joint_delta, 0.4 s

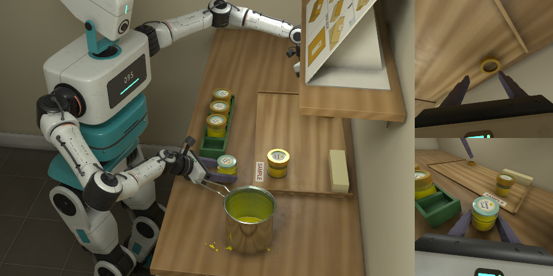R joints 76 30 -112 116 0 -35 -98, 452 81 21, 50 71 -50, 82 -58 -1, 67. L joints 101 65 -116 57 118 -52 -31, 614 552 80, 50 -12 -86, 25 97 1, 86. Torso joints 368. Base. Camera 1087 -1220 1290, -38 69 -61, 88 47 -1

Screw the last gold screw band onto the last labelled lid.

R500500500499500501500487 L471484518438523509496500 B500500500
